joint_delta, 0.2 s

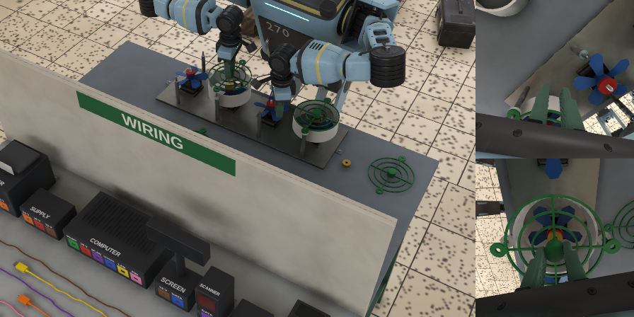R joints 108 33 -83 133 -87 95 -7, 316 -103 164, 0 0 -100, 96 29 0, 26. L joints 130 37 -109 125 -80 75 35, 373 135 154, 0 0 -100, -76 -65 0, 17. Torso joints 458. Base. Camera 1610 856 1445, -56 -40 -73, -59 81 1

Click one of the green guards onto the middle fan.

R493501494499489497498486 B500500500
